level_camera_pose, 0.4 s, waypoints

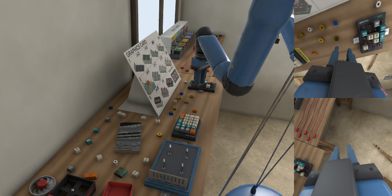R 599 371 1316, -10 82 56, 98 0 18, 28. L 248 486 1080, 0 100 2, 74 -1 67, 28. Base. Camera 564, 0 47 88, 100 0 0
R650593579490582556598500518028 L562621520500600502574499567028 B500500500

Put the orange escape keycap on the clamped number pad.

L555623495499600504600501506028
